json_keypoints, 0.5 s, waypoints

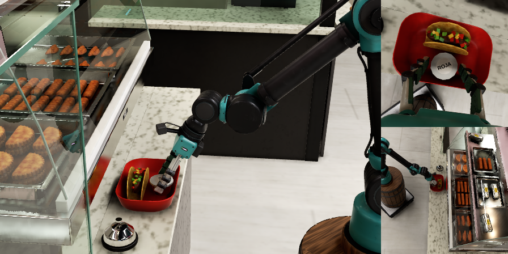R 681 328 874, 34 34 -88, 71 -70 0, 78. Camera -413 1152 1686, 69 -58 -43, -64 -77 1
{"arm": {"points": [640.6, 287.5, 979.0, 646.1, 362.6, 873.6, 715.5, 293.8, 873.5]}}

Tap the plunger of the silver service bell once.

{"arm": {"points": [633.9, 286.2, 1022.5, 639.4, 361.1, 916.9, 708.7, 292.3, 916.8]}}
